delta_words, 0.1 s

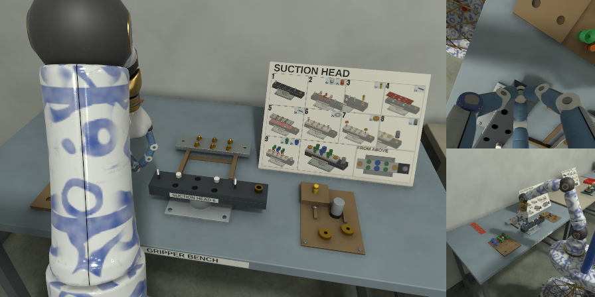R -194 509 632, 0 100 0, 17 0 99, 9, tips 0 -12 146, 11 6 146, -10 6 146. Base. Camera 1494, 1 59 81, 100 -1 0

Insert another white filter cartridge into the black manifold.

R right 48 down 5 tipaway 0 close 9t500510495i487493492m512493493 B500500500
